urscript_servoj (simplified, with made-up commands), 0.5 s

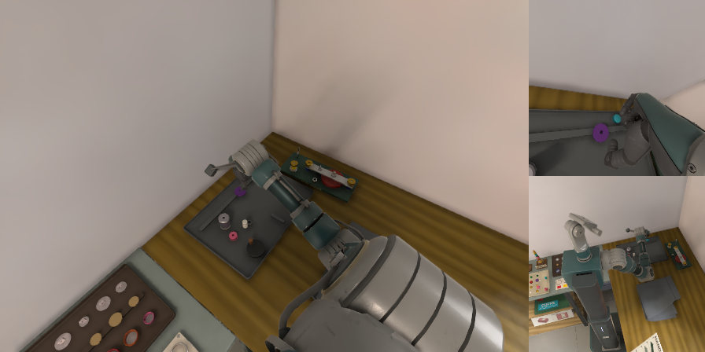R joints 9 30 5 101 14 -76 24, 535 -376 78, 1 -1 -100, 91 -42 1, 30, tips 16 16 107, 16 78 107, 6 44 74, -10 40 66, -21 39 59. Torso joints 764. Base. Head -46 48. Camera 108 -61 683, 47 -48 -75, -72 -70 0
servoj([0.1549, 0.5225, 0.0876, 1.7565, 0.2516, -1.3330, 0.4252])
rq_move(175)
set_thumb([0.016, 0.016, 0.107])
set_index([0.016, 0.078, 0.107])
set_middle([0.006, 0.044, 0.074])
set_ring([-0.010, 0.040, 0.066])
set_little([-0.021, 0.039, 0.059])
set_torso([0.764])
set_base([0.000, 0.000, 0.0000])
set_head([-0.7971, 0.8379])

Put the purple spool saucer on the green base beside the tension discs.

servoj([0.1231, 0.4863, 0.0689, 1.6628, 0.2140, -1.2053, 0.4262])
set_thumb([0.016, 0.015, 0.107])
set_ring([-0.010, 0.040, 0.067])
set_base([0.000, 0.000, -0.0003])
